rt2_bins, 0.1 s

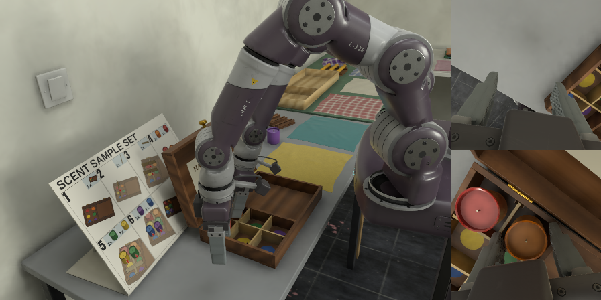R 452 111 58, 21 16 -96, 60 -80 0, 60. L 380 341 133, 0 0 -100, 29 -96 1, 72. Base. Camera 108 877 650, 38 -81 -45, -92 -39 -6

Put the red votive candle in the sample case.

0 128 128 131 128 128 128 76 128 128 128 128 128 128 61 128 128 128
